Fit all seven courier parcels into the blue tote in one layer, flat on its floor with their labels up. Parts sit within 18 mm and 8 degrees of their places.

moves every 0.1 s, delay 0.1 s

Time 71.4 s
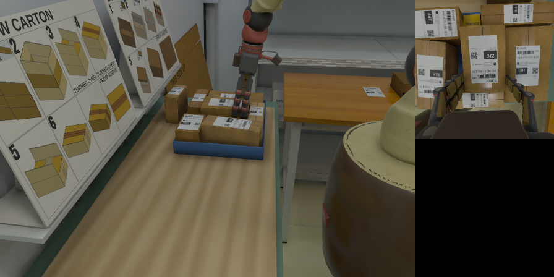C528 R526613515486599503515500599097e582469456

R501500499500500500514
R501500499500500500508
hold
hold
hold
hold
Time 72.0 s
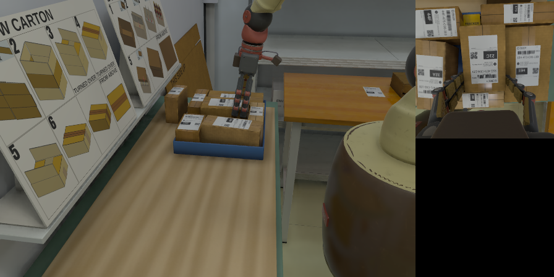C528 R526613515487599502515500599102e582469457

hold
hold
hold
R501490499
R500480499500499500500
R499468498499499500500
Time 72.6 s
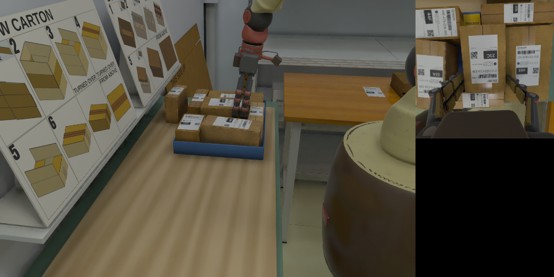C528 R526612515487599502515500599105e582469456

R498462495498499499483
R496459491498500498500
R494461486498501498500
R492475478498502497500
R491492470498503496500
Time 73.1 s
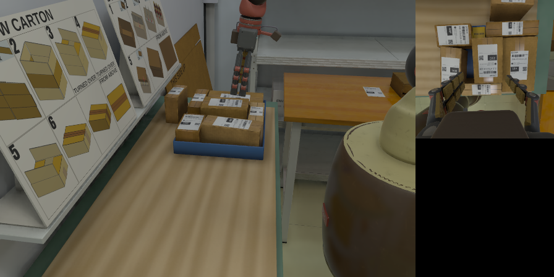C528 R524593512488599500515501599104e587461448

R489509463499504495500
R487520459499506495500
R487525458500506495500
R489524463500505496500
R492519472500504498500
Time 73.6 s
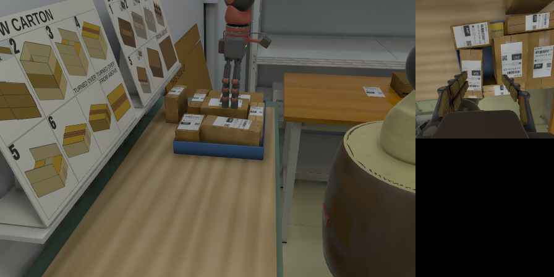C528 R518599493498600500524501597088e582461443

R496513483499503499500
R499505492
hold
R501499499
R501499499500500500500
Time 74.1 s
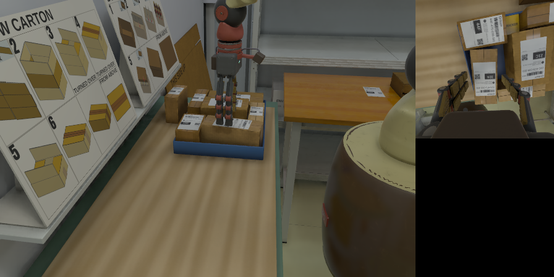C528 R515605485501600500528500596088e577463442

hold
hold
R501508500
R501517500500500500470
R501520500
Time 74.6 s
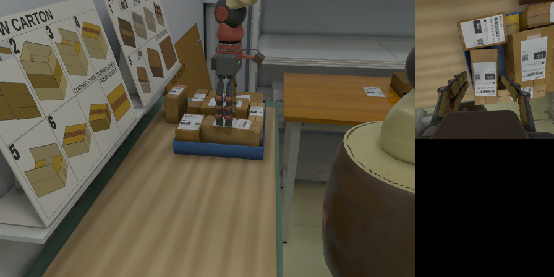C528 R515607485501600500528500596088e576464443

R500515500
R501507500
R501500499
hold
hold
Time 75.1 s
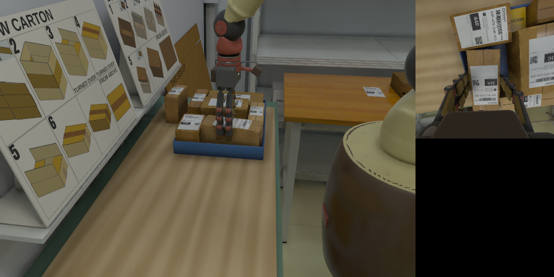C528 R515614485501600499528500596072e573467445

hold
hold
hold
R501497497500498501500
R501497495500496501500
R500497493500494501500
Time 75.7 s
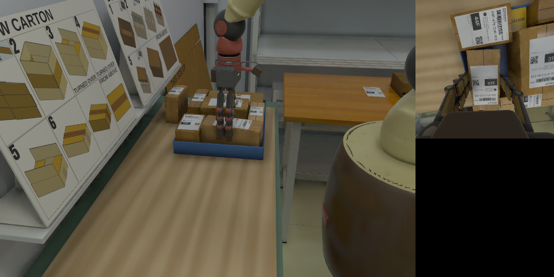C528 R515614485501600499527500596071e573467445

R499497493500493501500
R499498494500494500500
R500499495500496500500
hold
R501499498
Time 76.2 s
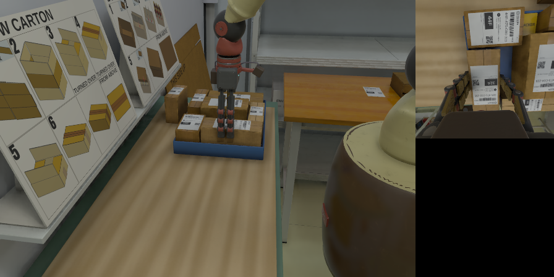C528 R515614482501600500516500599071e573467443

R501499499500500501500
hold
hold
R501498499500500501514
R501498499500500501509
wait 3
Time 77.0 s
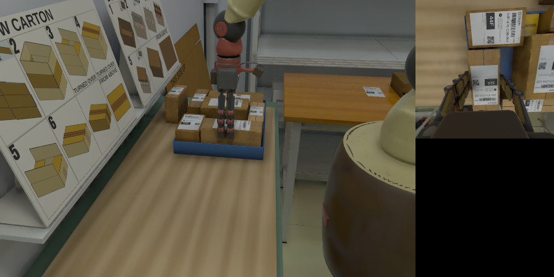C528 R514614481500600500516500599075e573467443

hold
hold
Re500506500
hold
hold
hold
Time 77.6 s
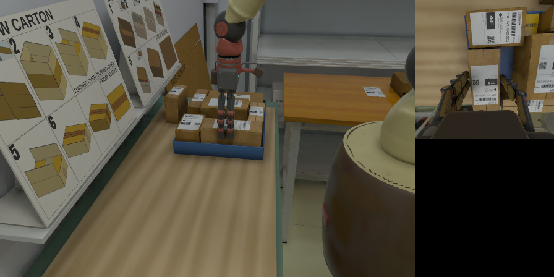C528 R515614481500600499516501599081e574467443

R500490500500500501540
R498481500500500501540
R497472501501500501540
R496468502501500501540
R492462508501500503540
